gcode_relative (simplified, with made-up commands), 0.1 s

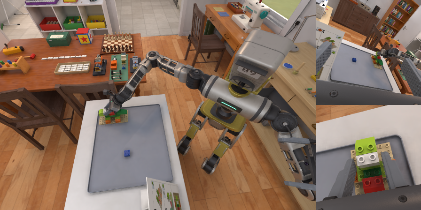R 433 -602 91, 50 -49 -71, -70 -71 0, 41. L 329 213 431, 49 -87 -7, -81 -49 32, 110. Base. Camera 676 -11 869, -49 -36 -79, -61 79 2

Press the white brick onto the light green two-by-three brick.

T1 G91 G1 X-1.7 Y1.4 Z10.9
